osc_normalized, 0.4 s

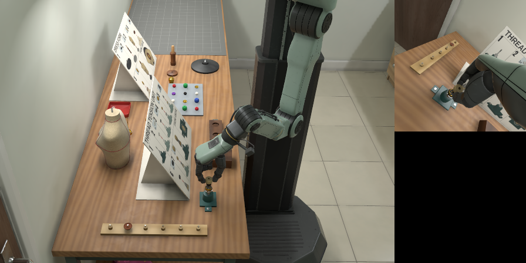R 365 -341 105, 0 0 -100, 10 -100 0, 10, tips 19 36 149, 21 75 150, 8 54 76, -13 52 67. Base. Camera 1485 -431 1163, -79 3 -61, 3 100 2

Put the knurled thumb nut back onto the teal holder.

[-0.002, -0.001, 0.017, 0.010, -0.001, -0.154, 1.00, 0.000, 0.000, 0.000, 0.000, 0.000, 0.000, 0.000, 0.000, 0.000, 0.000, 0.000, 0.000, 0.000, 0.000, 0.000]
